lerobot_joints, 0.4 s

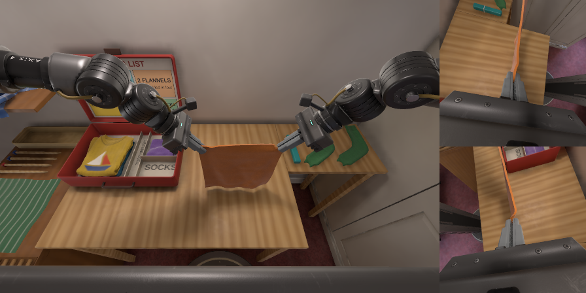R joints 104 55 -106 123 -47 17 -105, 446 -188 276, 0 60 -80, 100 0 0, 3. L joints 105 34 -110 123 -37 5 -90, 446 56 266, 0 -60 -80, -100 0 0, 3. Torso joints 747. Base. Head 0 52. Camera 126 0 686, 62 0 -79, 0 -100 0
{"right_j1.pos": 104.5, "right_j2.pos": 54.9, "right_j3.pos": -105.8, "right_j4.pos": 123.5, "right_j5.pos": -46.8, "right_j6.pos": 17.2, "right_j7.pos": -105.2, "right_grip.pos": 3, "left_j1.pos": 104.9, "left_j2.pos": 34.0, "left_j3.pos": -110.0, "left_j4.pos": 122.6, "left_j5.pos": -36.8, "left_j6.pos": 5.1, "left_j7.pos": -89.9, "left_grip.pos": 3, "t1.pos": 747.3, "forward.pos": 0.0, "left.pos": 0.0, "turn_left.pos": 0.0, "pan.pos": 0.1, "tilt.pos": 51.9}

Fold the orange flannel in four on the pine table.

{"right_j1.pos": 102.8, "right_j2.pos": 52.8, "right_j3.pos": -107.2, "right_j4.pos": 119.0, "right_j5.pos": -46.0, "right_j6.pos": 17.3, "right_j7.pos": -108.2, "right_grip.pos": 4, "left_j1.pos": 102.8, "left_j2.pos": 33.2, "left_j3.pos": -110.8, "left_j4.pos": 118.2, "left_j5.pos": -36.5, "left_j6.pos": 6.3, "left_j7.pos": -93.5, "left_grip.pos": 2, "t1.pos": 747.2, "forward.pos": 0.0, "left.pos": 0.0, "turn_left.pos": 0.0, "pan.pos": 0.1, "tilt.pos": 51.9}
